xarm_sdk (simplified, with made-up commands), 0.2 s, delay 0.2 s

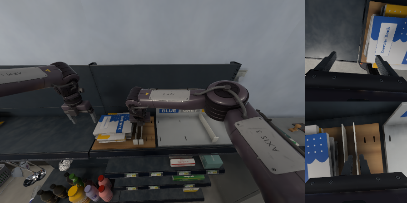R 596 49 1109, 42 0 -91, -1 -100 0, 16. L 558 355 1181, 0 0 -100, 0 -100 0, 100. Base. Camera 146 -1 1595, 81 -4 -58, -4 -100 0
right.set_servo_cartesian([596.0, 48.7, 1109.1, -179.9, -25.0, -0.8])
right.set_gripper_position(124)
left.set_servo_cartesian([558.0, 354.6, 1181.4, 179.8, 0.1, 0.2])
left.set_gripper_position(773)
base.move(0.0, 0.0, 0.0)

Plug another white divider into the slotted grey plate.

right.set_servo_cartesian([596.0, 47.8, 1086.6, -180.1, -25.0, -0.6])
left.set_servo_cartesian([557.8, 354.3, 1181.5, 179.8, 0.1, 0.2])
